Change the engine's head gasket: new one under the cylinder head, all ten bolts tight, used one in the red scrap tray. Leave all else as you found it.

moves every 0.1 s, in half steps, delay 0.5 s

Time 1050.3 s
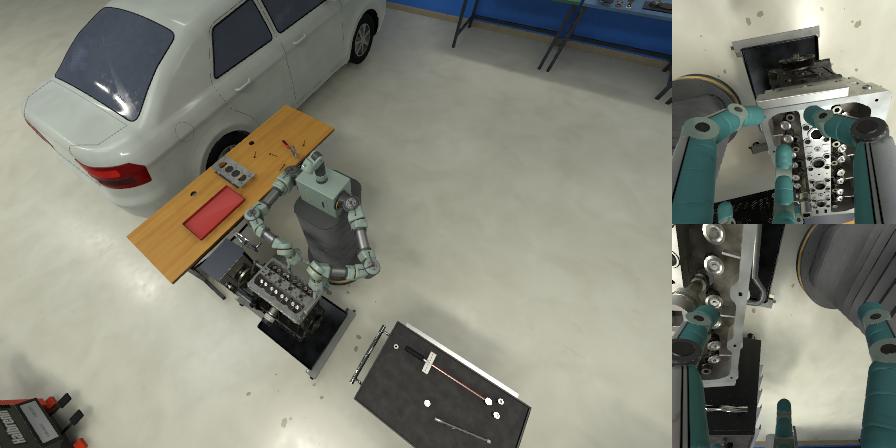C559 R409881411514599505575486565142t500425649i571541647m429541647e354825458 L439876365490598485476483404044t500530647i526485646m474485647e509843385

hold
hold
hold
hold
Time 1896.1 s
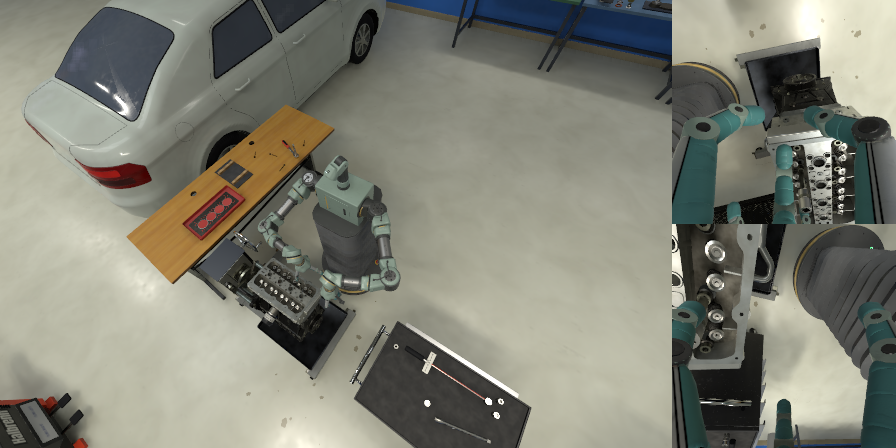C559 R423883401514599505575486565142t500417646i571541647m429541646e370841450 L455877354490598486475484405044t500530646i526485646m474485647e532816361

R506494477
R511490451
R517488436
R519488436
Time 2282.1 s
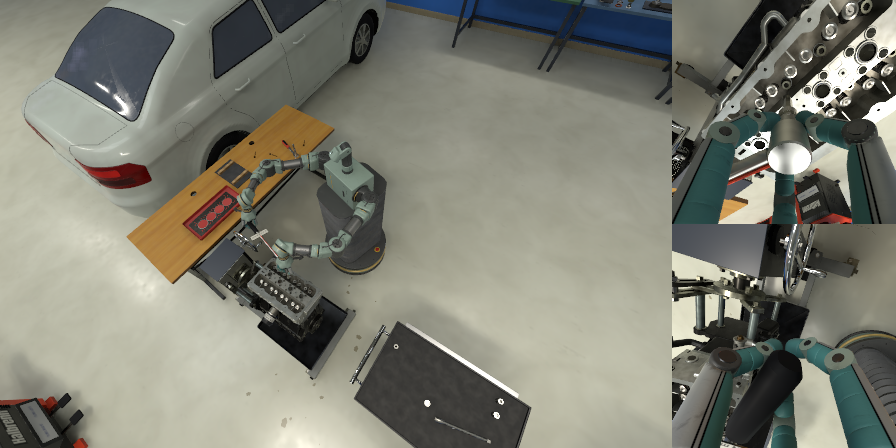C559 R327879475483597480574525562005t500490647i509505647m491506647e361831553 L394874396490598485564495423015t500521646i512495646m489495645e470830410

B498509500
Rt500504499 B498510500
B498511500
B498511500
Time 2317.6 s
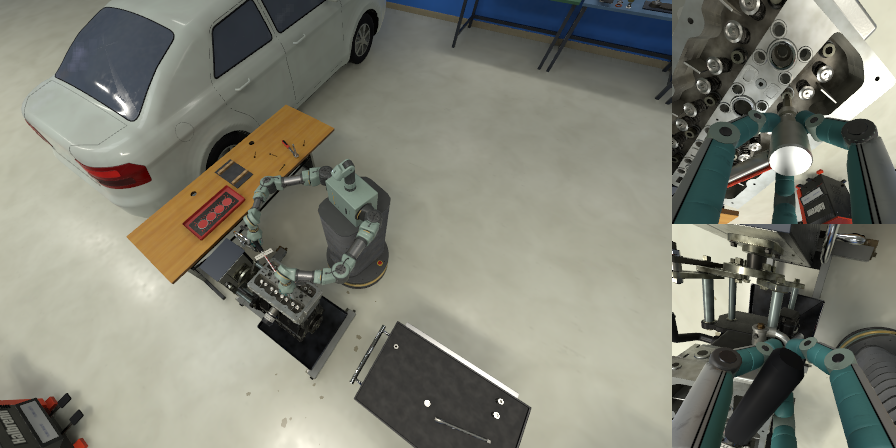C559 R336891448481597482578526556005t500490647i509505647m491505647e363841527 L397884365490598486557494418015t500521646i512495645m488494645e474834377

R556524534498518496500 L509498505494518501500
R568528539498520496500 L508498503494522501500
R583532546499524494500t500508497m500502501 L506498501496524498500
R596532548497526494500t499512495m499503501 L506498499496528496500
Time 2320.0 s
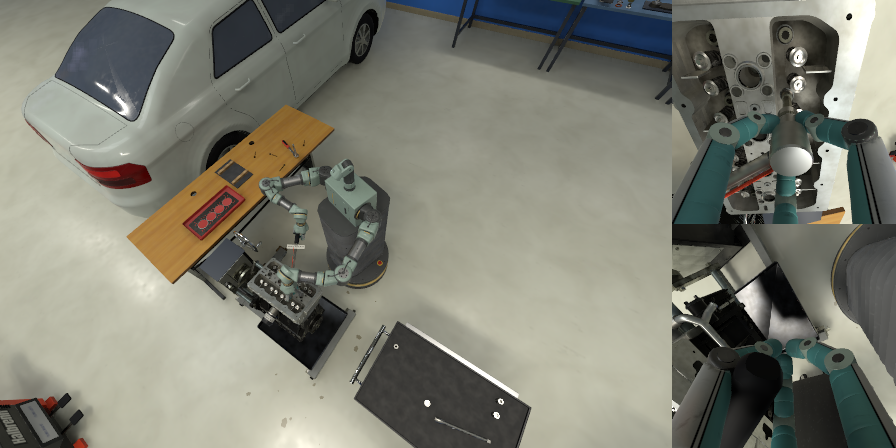C559 R406906465484598487598515486005t500489647i509505647m491505647e365834519 L399885365488598485487484402015t500521646i511494645m487495645e477839375

R565500491503510506500t499522490 L504498502500512500500
R561500490503508506500t499522490 L504498502500512500500
R553498492503506506500t499521490e530494443
Rt499522490
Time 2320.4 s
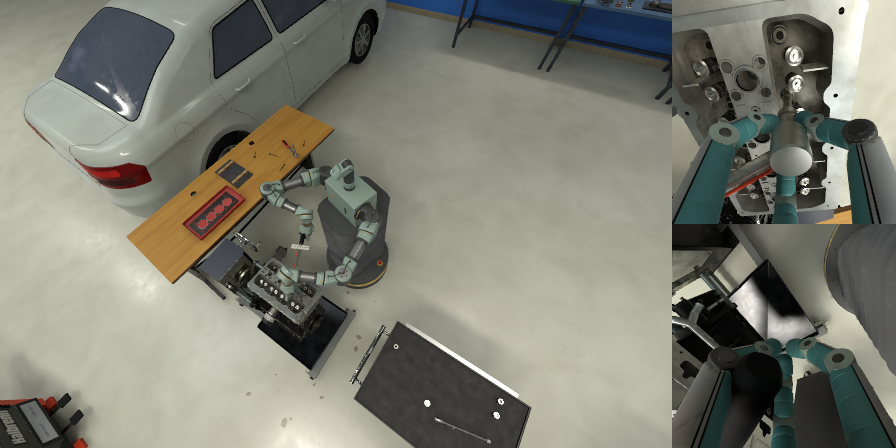C559 R415907464485598488597512478005t500489647i509505647m491505647e368832509 L399885365488598486479483404015t500521646i511494645m487495645e477840374

Rt499522490 L502498502
Rt499522490 Li472530468m530516476
Rt499522490
R528498497505500508500t499522490 L502498502500502500500
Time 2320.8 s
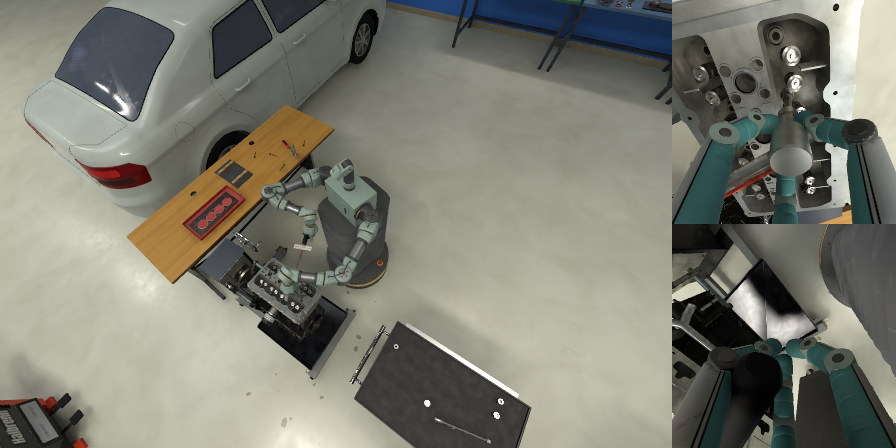C559 R420907463485598488596511473006t500488647i509505647m491505647e371831501 L399885365488598486473483405015t500521646i511494645m487495645e478840374

R498496504505492510500t499522490 L502498502500494500500
R465492512505482512500t499522490 L500496502500484502500
R437484517505474514500t499522490 L500496504502476502500
R429476517505474514500t499519491 L498492504502474502500
R451464515505480512500t499514492 L500486504502482500500
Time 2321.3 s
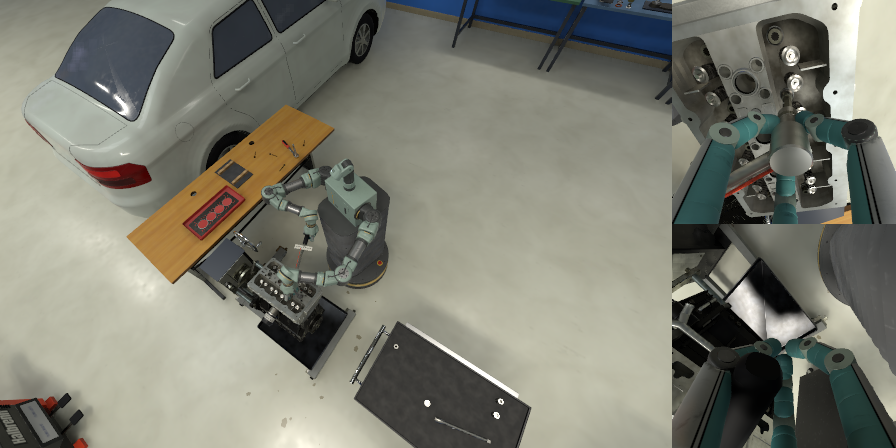C559 R421907463486598488596511472006t500488647i509505647m491505647e371832501 L399885365488598486473483405015t500521646i511494645m487495645e477840374

R477454512t499511494 L503480506
R499450508t499507495 L505474506
R505454508t499505496 L507468505
R491454507500496504500t499503496m501497499 L507464505500496500500
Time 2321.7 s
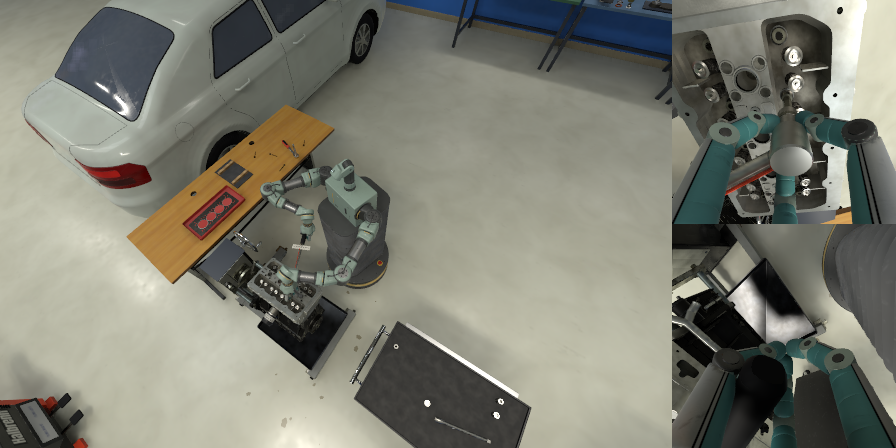C559 R414906464485598488597512481001t500495645i509506647m491506647e367833510 L399885365489598485481483403015t500521646i511494645m488495645e476839375

R469454509500490504500t499501498m501496499 L505458508500490502500
R449454511502486502500t499500499m501495499 L503460508500484502500
R437454511502482502500t499499499m501495498e487504570 L503460510500482502500
R426454508502480504500t499498500m501495498 L505462510500480502500
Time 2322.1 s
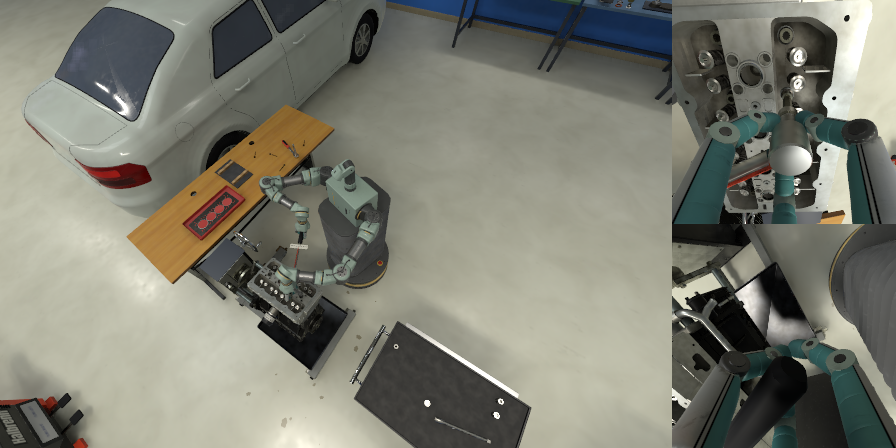C559 R407901466483598488598516490001t500500644i509508647m490508648e366829518 L399883365490598486489485402015t500521646i512495646m489494645e475837376

R416456505500476504500t499498500m501495498 L505464508500478504500
R405458500501474506500t499498501m501495499 L505468508501474506500
R397464493503472506500t499498501 L505476506503470506500
R388468484503468506500t499499501 L502482504502468504500
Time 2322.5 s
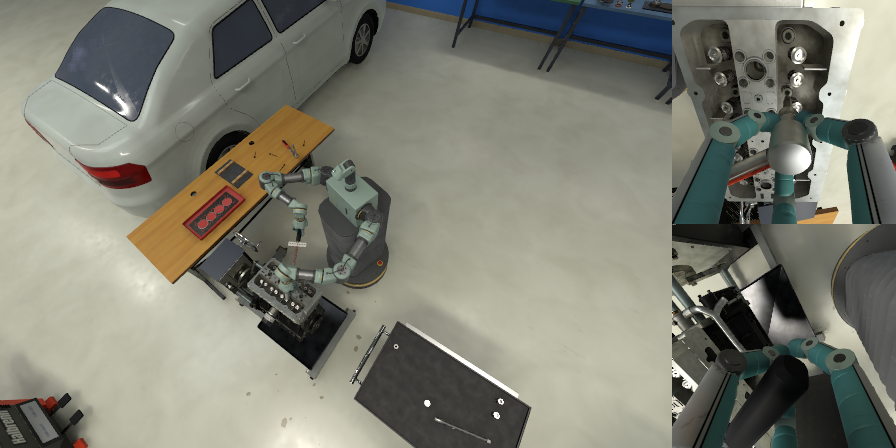C559 R403893468481597488598518494002t500498643i510507647m490508647e365824523 L399877366490598486494485401015t500521646i512495646m489494645e474833377

R379474474503466506500t500499501 L502490502502466504500
R376476467503464506500m501497499 L500494502503466506500t501465477i470528467m528518477
R377476461503464508500 L502494502503464506500
R381474454503464508500 L502494502503464506500
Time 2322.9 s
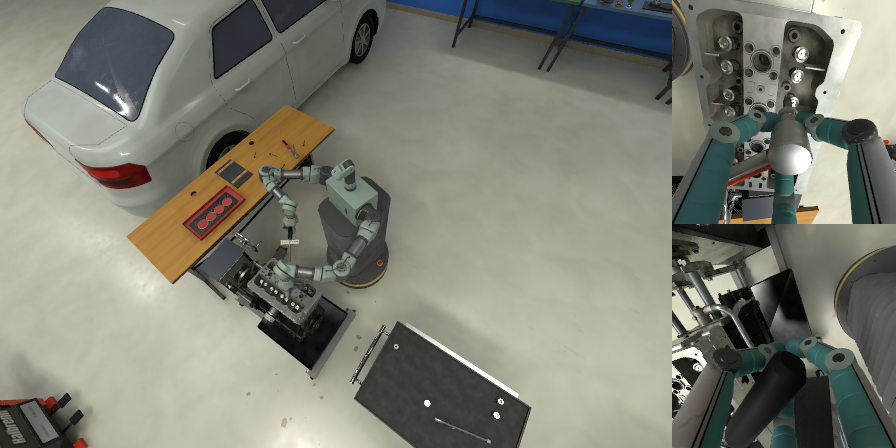C559 R387886468481597486597520510003t500493645i509506647m491505646e363826539 L399872367490598485510486401015t500521646i512495646m489494645e475828377

R384472448503464508500 L504494502503464506500
R387472439503464508500 L502494500503464506500
R395472437503464506500 L502494500503466506500
R418476444501470506500 L502494500502472504500
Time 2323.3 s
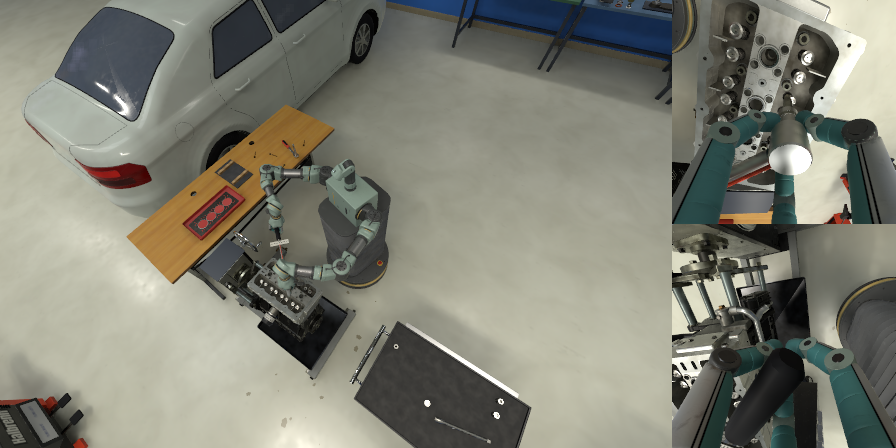C559 R368883464482597485594522528004t500490646i509505647m491505646e363830542 L399871367490598485528488405015t500521646i512495646m489494645e475826378

R441480458500478504500 L504494502502480504500
R465484471499486506500 L504494502500486502500
R476486478498490504500 L506492501500490502500
hold
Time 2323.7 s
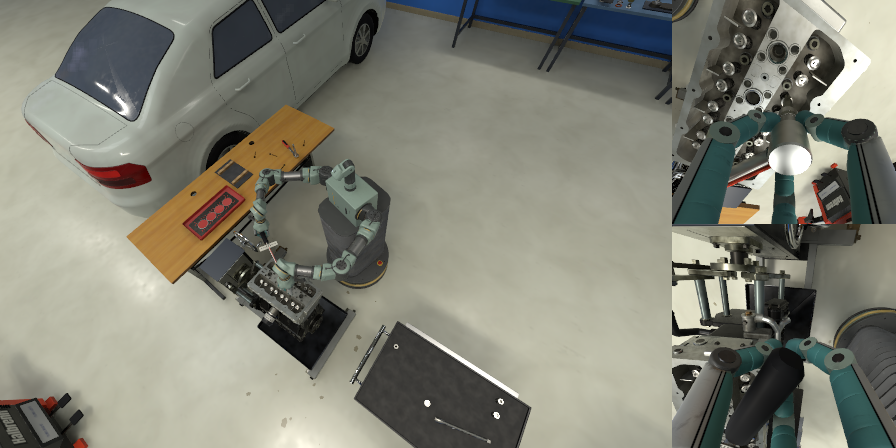C559 R347879456482597484585524548004t500490647i509505647m491505646e362834535 L399871367490598485549492413015t500521646i512495646m489494645e475825378

R495492494m501497499 L504494502t501465477i469527467m527519477
hold
hold
Rt499502499m501498499
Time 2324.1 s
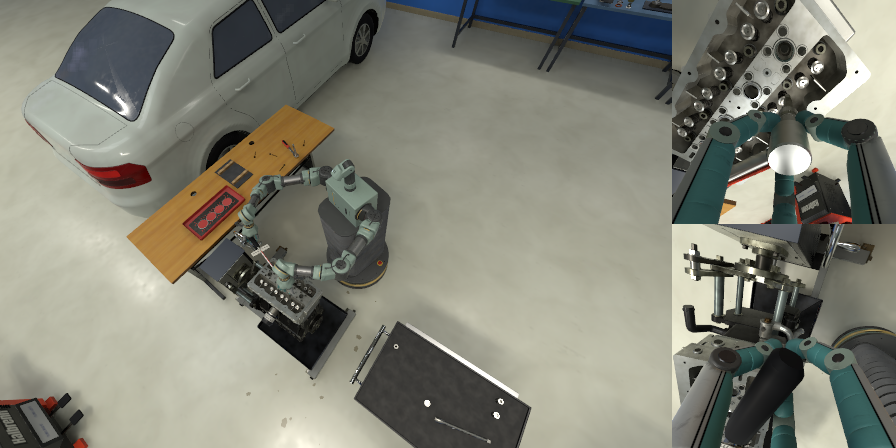C559 R334877447483597482576524560005t500489647i509505647m491505647e363836524 L398871367490598485561495421015t500521646i512495646m489494645e475824378

hold
B500499500
Rm501497499 B501498500
B501496500
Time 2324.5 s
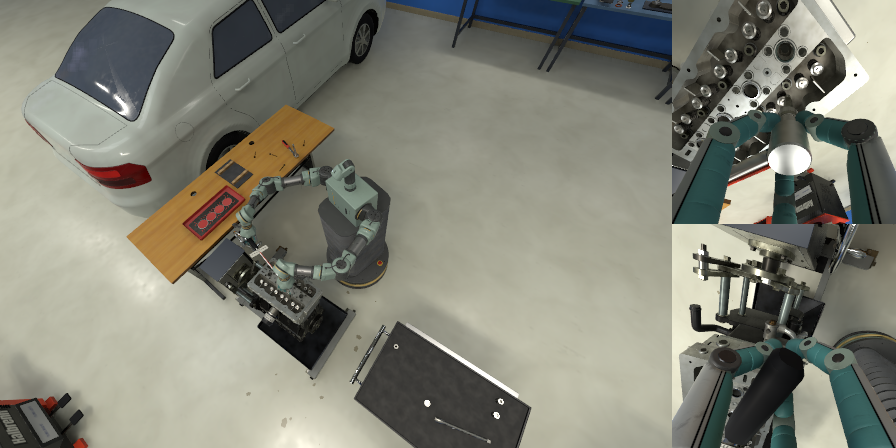C559 R332876445482597482574526562005t500489647i509505647m491505647e364836522 L399871367490598485563495423015t500521646i512495646m489494645e475824378

Rt499502499 B502495500
B502493500
B503492500
Rm501496499 B502490500
B503490500
Rt499503500 B503489499
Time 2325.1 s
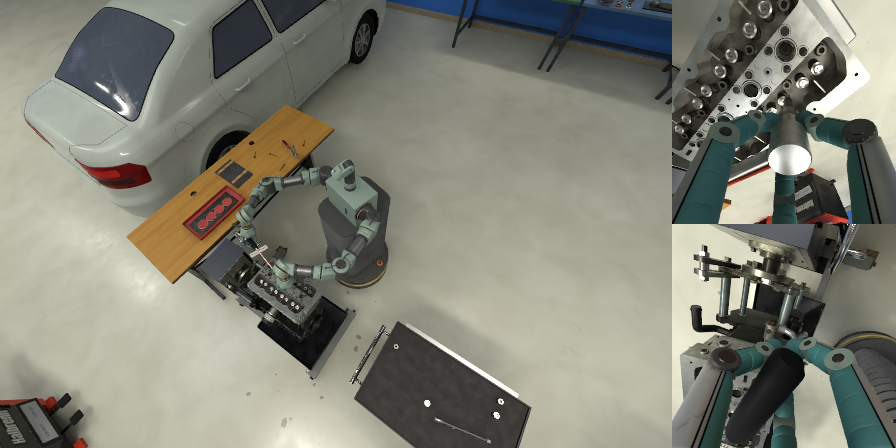C559 R332876445482597481574526562005t500490647i509505647m491506647e363836522 L398871367490598485563495422015t500521646i512495646m488494645e474824378

B503490499
B503489500
Rm502496499 B503490500
B503490500
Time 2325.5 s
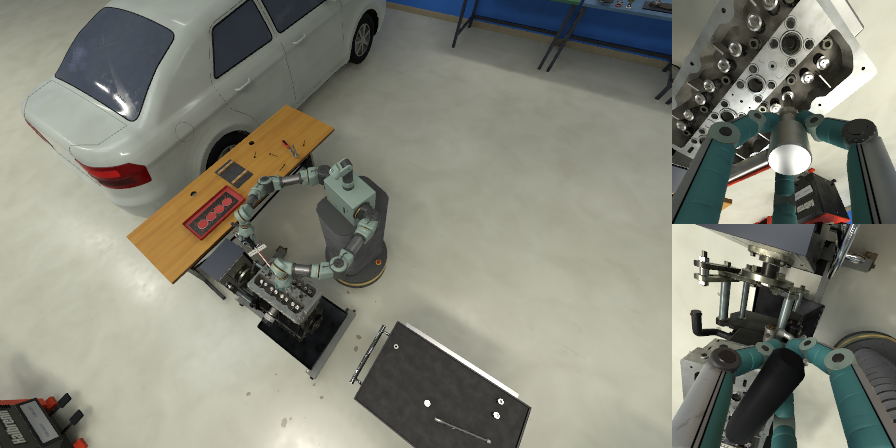C559 R328876448482597481574526562005t500490646i509505647m491506647e360836525 L395871369490598485563495422015t500521646i512495646m488494645e471824381

Rt499502498m502495499 B502491500
B502492500
B502493500
Rm502495498 B502495500
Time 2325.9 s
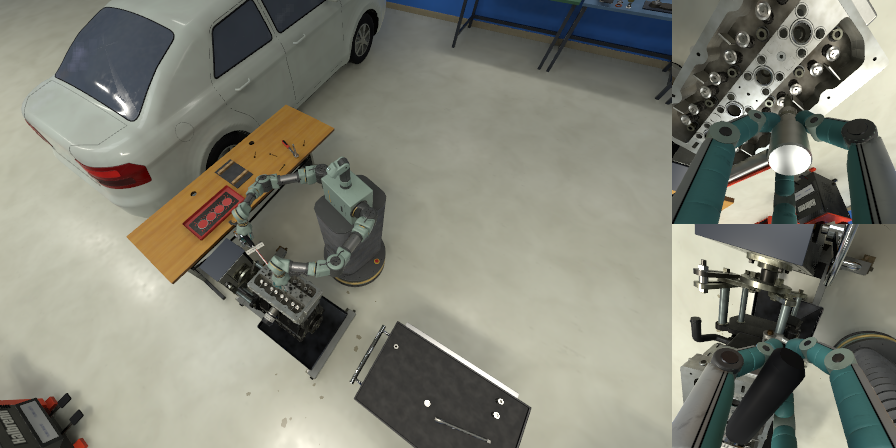C559 R325876450482597481574526562005t500490648i509505647m491506647e356836528 L391871372490598485563495422015t500521646i512495646m488494645e467824384

B501496500
hold
Lt501465477m526519478
Rm501495498 B500499500
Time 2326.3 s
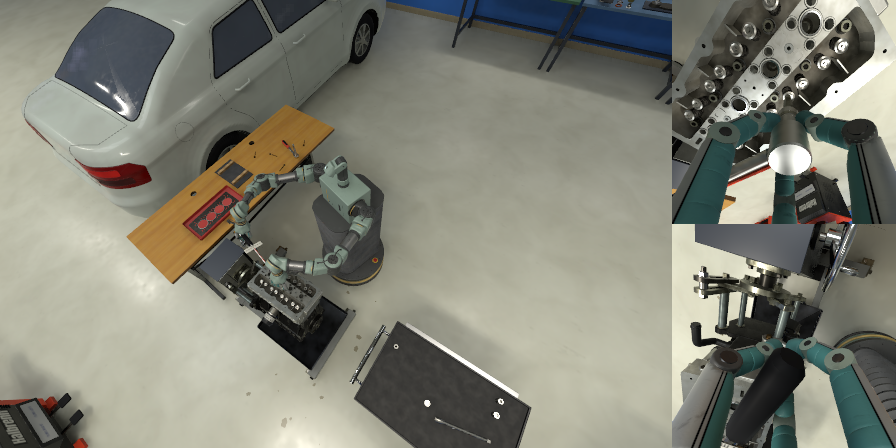C559 R322876452482597481574526562005t500490647i509505647m491506647e354836529 L388871374490598485563495422015t500521646i512495646m488494645e465824385

B501497500
B502495500
B502493500
B502492500
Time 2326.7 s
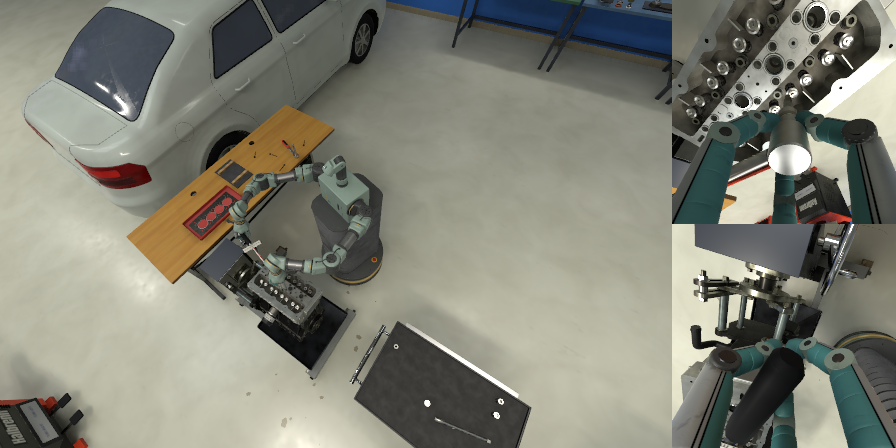C559 R320876454482597481574526562005t500490647i509505647m491505647e353836530 L387871375490598485563495422015t500521646i512495646m488494645e463824386

B502491500
B503490499
B503490499
B503489500
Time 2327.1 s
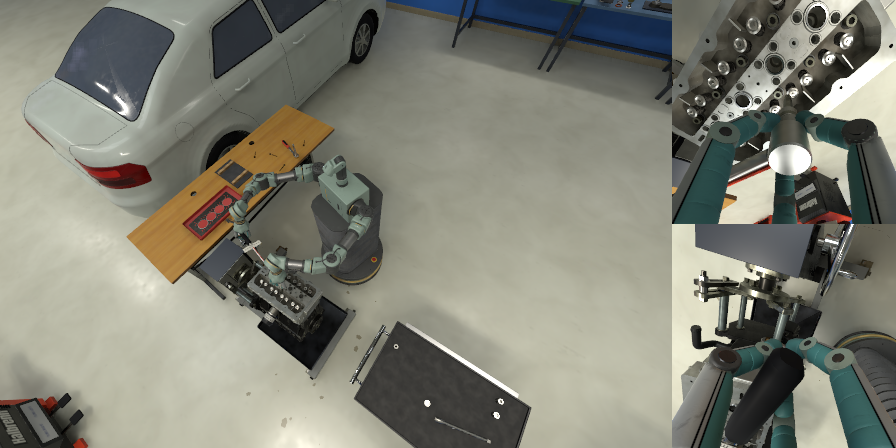C559 R320876454482597481574526562004t500490647i509505647m491505646e352836531 L387871376490598485563495422015t500521646i512495646m488494645e463824387

B503489500
B503489500
B503490500
Rt499503499m501496499 B503491500
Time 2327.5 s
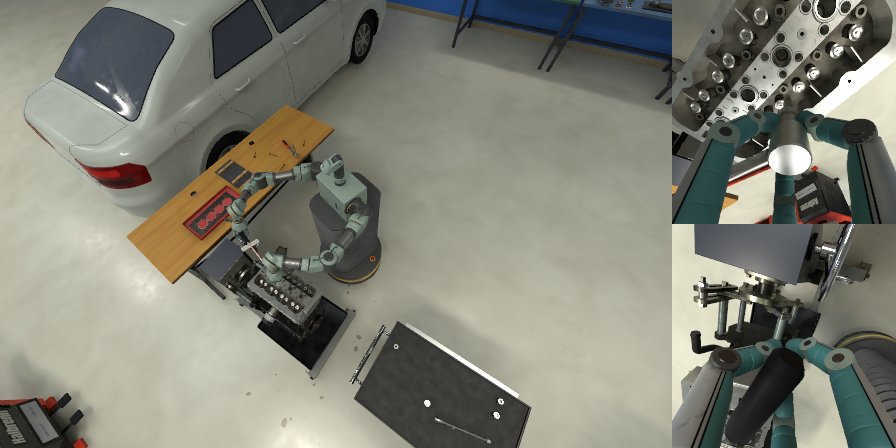C559 R316876457482597481574526562004t500490647i509505647m491505646e348836534 L383871378490598485563495422015t500521646i512495646m488494645e459824390

B502492500
B502493500
R504492502 B501494500
Rt499503498 B501496500
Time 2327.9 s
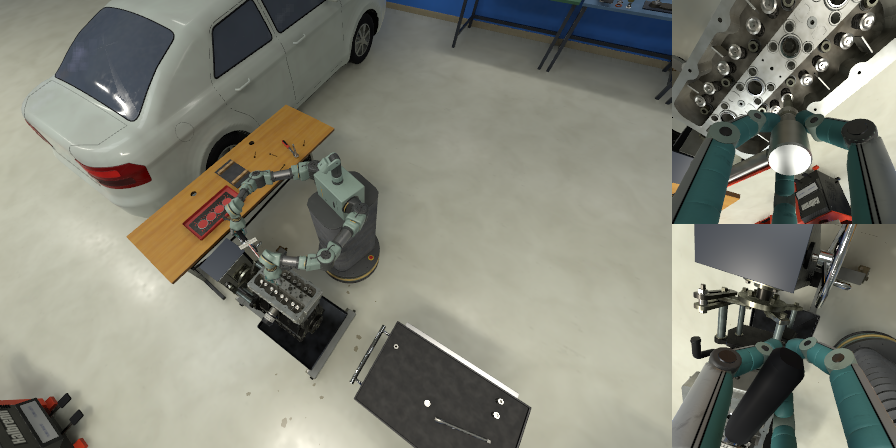C559 R313876459482597481574526562004t500490647i509505647m491505646e345836536 L379871381490598485563495422015t500521646i512495646m488494645e456824392

hold
B501499500
B501498500
B501497500
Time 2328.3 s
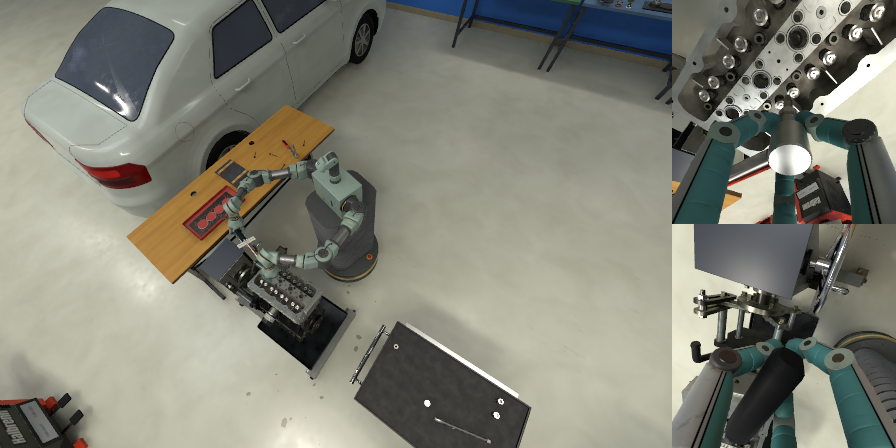C559 R310876461482597481574526562005t500490647i509505647m491505647e342836538 L377871383490598485563495422015t500521646i512495646m488494645e453824394

B501495500
Lt501465477i469526467m526520478 B502494499
B502492499
B502491500
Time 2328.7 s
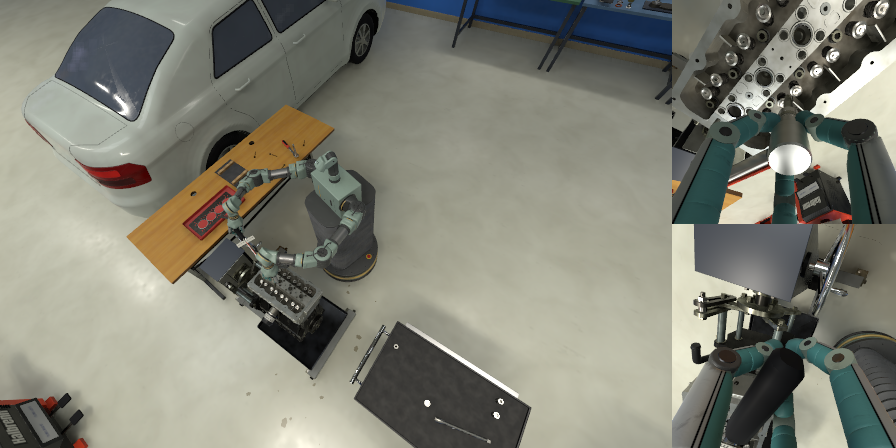C559 R309876462482597481574526562004t500490646i509505647m491505647e341836539 L376871384490598485563495422015t500521646i512495646m488494645e452824394

Rt499503499 B503490500
B503490500
B503489500
B503489500
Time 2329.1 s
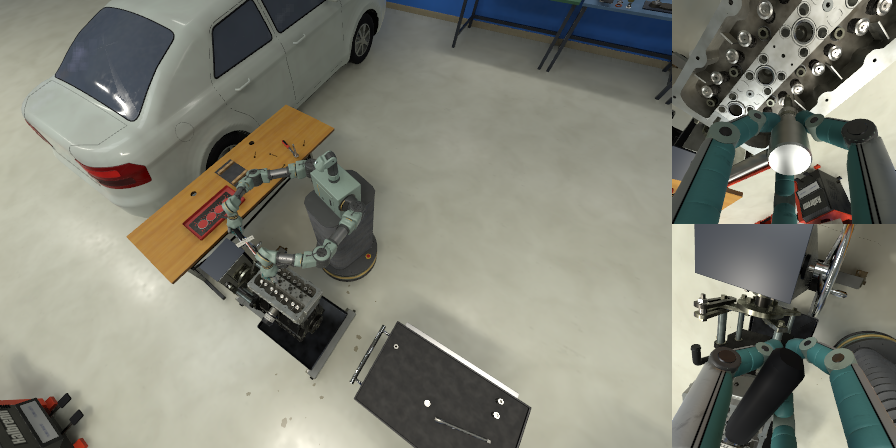C559 R308876463482597481574526562004t500490646i509505647m491505647e339836540 L374871385490598485563495422015t500521646i512495646m488494645e450824396

B503490500
B503491499
B502492500
Rt499503499 B502493500
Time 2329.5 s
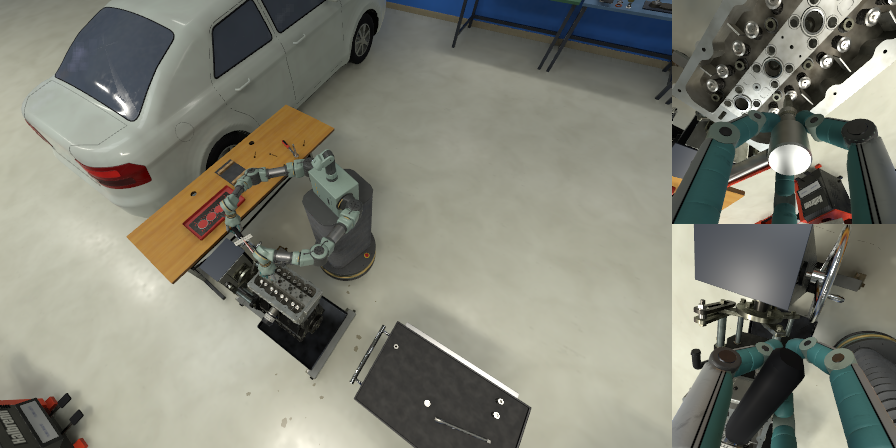C559 R305876465482597481574526562004t500490646i509505647m491505647e337836542 L371871387490598485562495422015t500521646i512495646m488494645e447824398

B501494500
B501496500
hold
hold
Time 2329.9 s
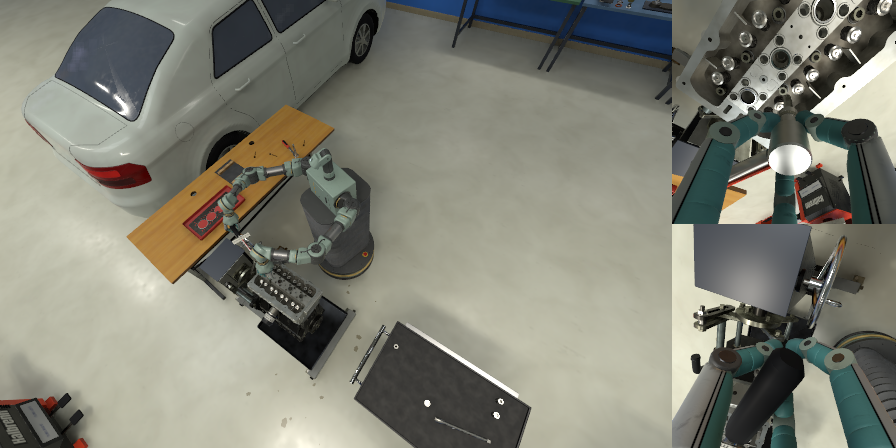C559 R301876468482597481574526562004t500490646i509505647m491505647e334836545 L367871390490598485562495422015t500521646i512495646m488494645e444824400

Rt499502499
hold
hold
hold
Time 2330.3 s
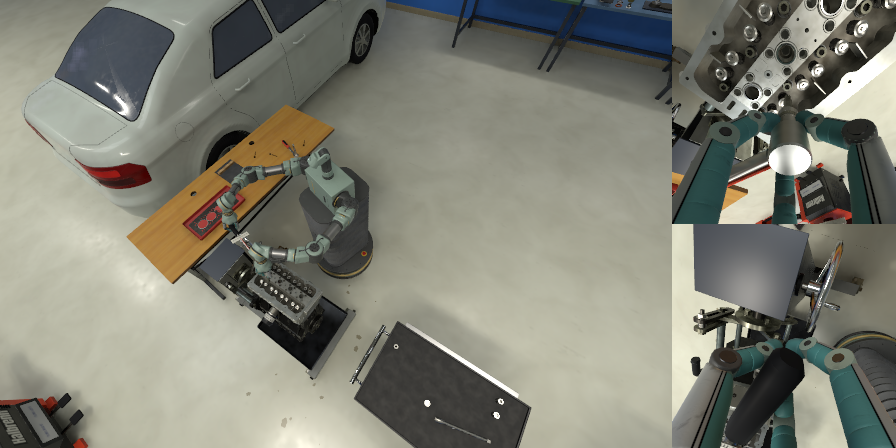C559 R299876470482597481574526562004t500490647i509505647m491505647e332836546 L365871391490598485562495422015t500521646i512495646m488494645e442824402

R498512498502500498500 L498510498502500498500
R493526493504500496500 L493526495504500496500
R491538491 L493538491
R493534491502500498500 L495536492
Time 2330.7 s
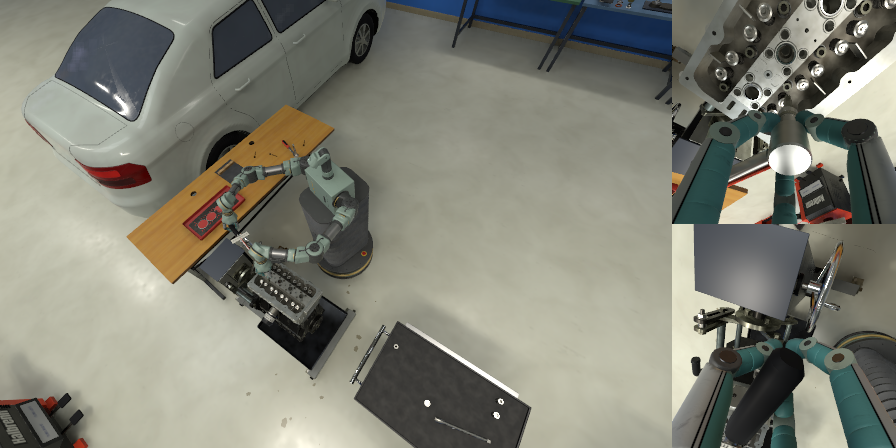C559 R299876469482597481574526562005t500490647i509505647m491505647e332836546 L366871391490598485562495422015t500521646i512495646m488494645e442824402

R500526496t499503499 L500528496
R502518500 L502518500
Rt499503499 L504508502
Rt499503499
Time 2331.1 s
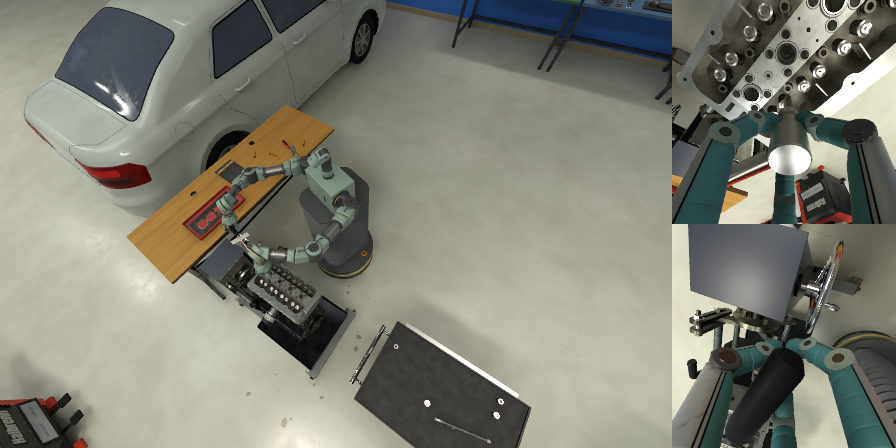C559 R298879469483597483574524562005t500490647i509505647m491505647e332837545 L365874390491599487562495422015t500521646i512495646m488494645e441825402

hold
hold
R504500500t499503498 L504498500
R504506500t499503498m502496499 L504502500
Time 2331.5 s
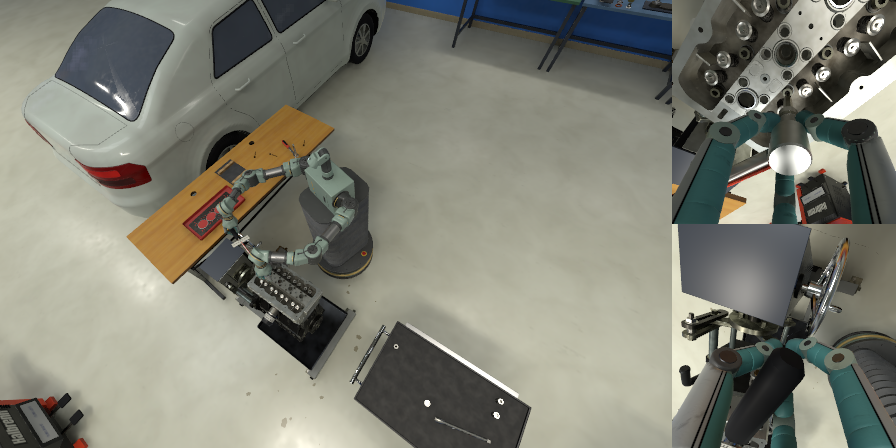C559 R297885467484597484574523563005t500490647i509505647m491505647e332841543 L364880389492599487562495422015t500521646i512495645m488494645e439829402

R504508500498500500500t499503498 L504506500
R502506500t499503499 L504506500
R502502500t499503499 L502504500t501465477i468526466m525520478
R502502502t499503499 L502502502
R502502502 L502504500
R502504502m502496498 L504504502
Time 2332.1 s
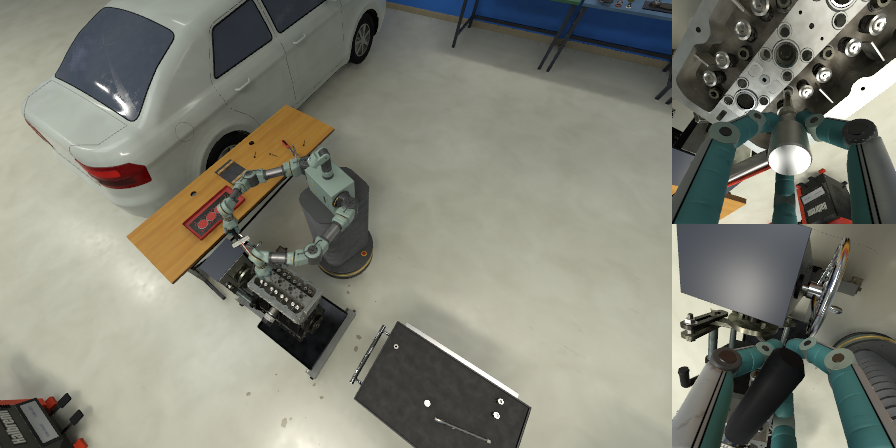C559 R297886467484597484574523563005t500490646i509505647m491505647e332842542 L364881389492599487562495422015t500521646i512495646m488494645e439830402

R502506500 L504508500
R502508500t499503498 L504512500
R502504498t499503498
hold
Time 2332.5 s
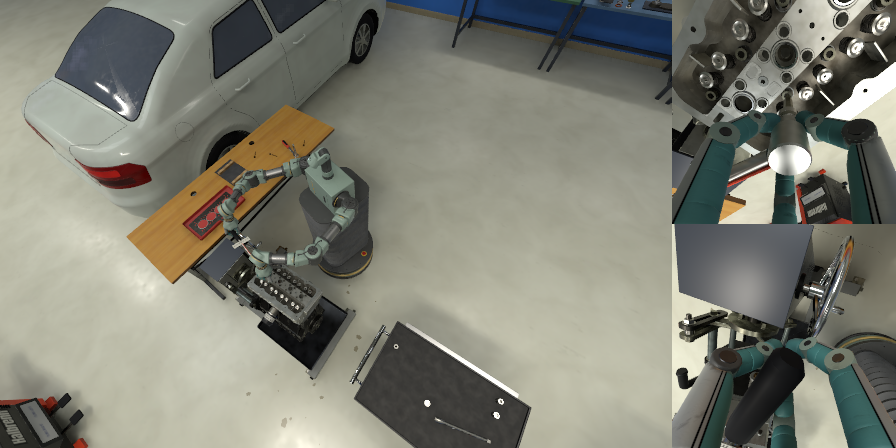C559 R297888467484597483574524563005t500490647i509505647m491505647e332843542 L364882388492599487562495422015t500521646i512495645m488494645e439831402

hold
Rt499502499
Rt499502499
R504494500t499502499 L504510498
